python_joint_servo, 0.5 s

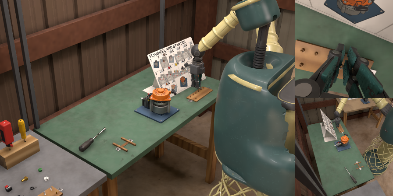R joints 138 49 2 106 -64 -41 23, 636 -530 52, -1 0 -100, -3 -100 0, 9. Torso joints 707. Base. Camera -509 1472 1279, 53 -69 -50, -79 -61 0
arm.servo_j([2.401, 0.862, 0.035, 1.856, -1.124, -0.713, 0.403])
arm.gripper.move(0.009)
torso.move(0.707)
base.move(0.000, 0.000, 0.000)

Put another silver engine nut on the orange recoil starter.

arm.servo_j([2.490, 0.839, 0.072, 1.910, -1.107, -0.794, 0.300])
arm.gripper.move(0.000)
